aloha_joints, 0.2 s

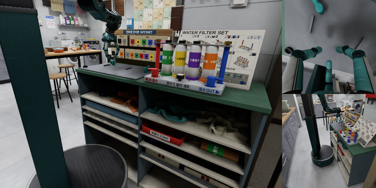R joints -41 11 77 38 -71 109, 332 305 853, 0 0 -100, 26 -97 0, 46, tips 0 -31 152, 27 16 152, -27 16 152. Torso joints 824. Base. Camera -85 -730 983, 52 78 -35, 84 -54 2
[-0.718, 0.186, 1.341, 0.655, -1.244, 1.901, 0.31, 0.000, -0.031, 0.152, 0.027, 0.016, 0.152, -0.027, 0.016, 0.152, 0.824, 0.000, 0.000, 0.000]

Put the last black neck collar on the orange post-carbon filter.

[-0.716, 0.185, 1.341, 0.657, -1.245, 1.899, 0.31, 0.000, -0.031, 0.152, 0.027, 0.016, 0.152, -0.028, 0.016, 0.152, 0.824, 0.000, 0.000, 0.118]
